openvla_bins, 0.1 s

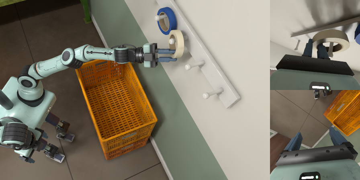R -395 235 947, -6 42 90, 35 -84 42, 94. L 158 -141 954, 95 5 -31, -6 -94 -33, 21. Camera 2237, 6 -43 -90

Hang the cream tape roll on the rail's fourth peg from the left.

128 128 128 128 128 128 255 128 128 128 128 128 128 125
